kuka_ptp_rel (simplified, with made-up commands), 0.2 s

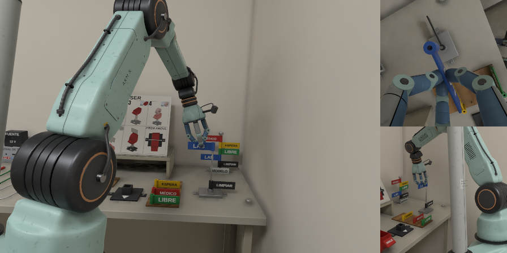R joints -17 20 88 -24 62 -129, 517 78 201, 12 -28 -95, -91 35 -22, 0, tips 0 -7 145, 8 5 146, -6 1 144. Torso joints 221. Base. Camera -239 -379 407, 82 55 -16, 56 -83 4

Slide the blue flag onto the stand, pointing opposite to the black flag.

PTP_REL {A1 0.27, A2 1.57, A3 0.68, A4 0.07, A5 -1.63, A6 0.32}
GRIP(20.9)
